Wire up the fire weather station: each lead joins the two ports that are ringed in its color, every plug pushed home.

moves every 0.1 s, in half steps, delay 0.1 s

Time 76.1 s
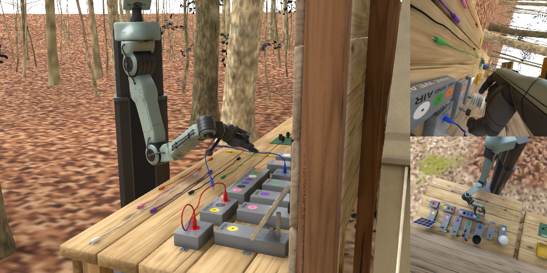C513 R549617704589545501498502600044t519513646i519599646m508552590r486548580e448627727

hold
hold
R500498498
hold
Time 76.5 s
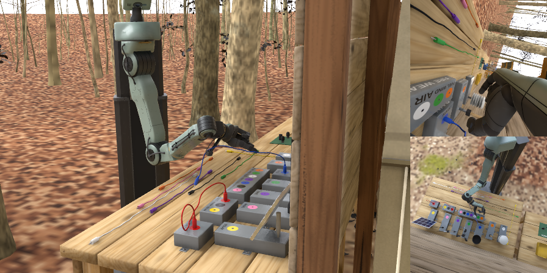C513 R549617704589545501498502600044t519513646i519599646m508552590r486548580e448627727

hold
hold
R500496500
R500486502e500486500
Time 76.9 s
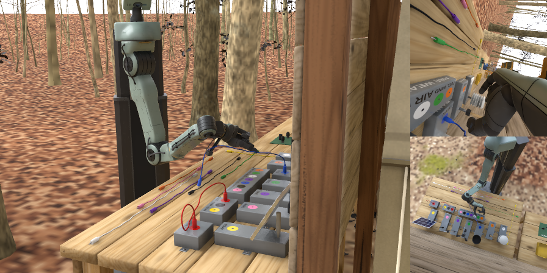C513 R549617704589545501497502600044t519513646i519599646m508552590r486548580e448627727

R500472502e500470500
R498458500e502460500
R498448500e503458495
R500452500e504458497
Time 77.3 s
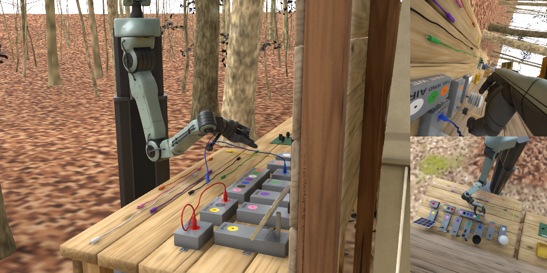C513 R549611704589545501497502600044t519513646i519599646m508552590r486548580e448621726

R500458500e502458498
R500460500e500458500
R500460500e500458500
R500462500e500460500
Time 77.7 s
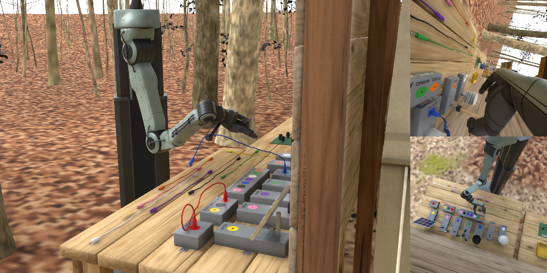C513 R549600704589545501497502600044t519513646i519599646m508552590r486548580e449612726

R500462500e500460500
R500468500e496460503
R498482500e495472505
hold
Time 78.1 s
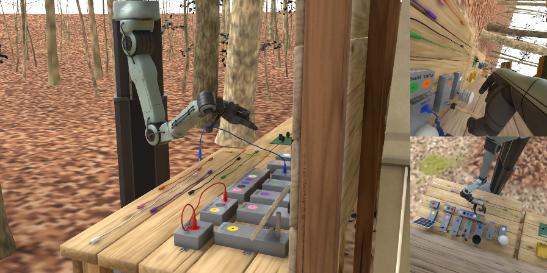C513 R549592704589545501497502600044t519513646i519599646m508552590r486548580e449603726

hold
hold
hold
hold
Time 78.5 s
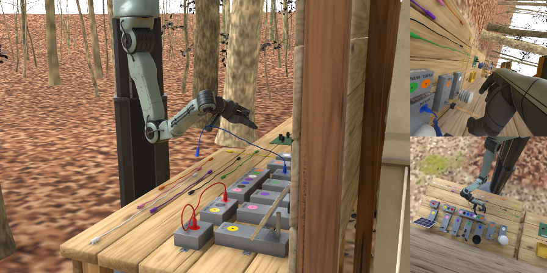C513 R549592704589545501497502600044t519513646i519599646m508552590r486548580e448602727

R500498500 B500500496
B500500486
B500500472
R497500496 B500500459
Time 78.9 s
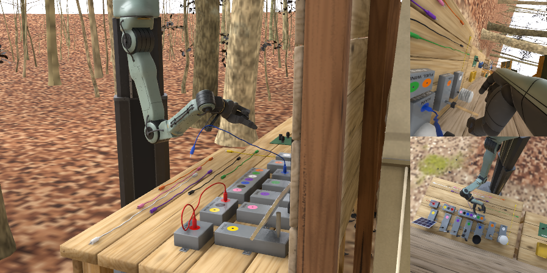C513 R548592702589545500499502600044t519513646i519599646m508552590r486548580e448602726

B500500450
B500500447
B500500448
B500500453
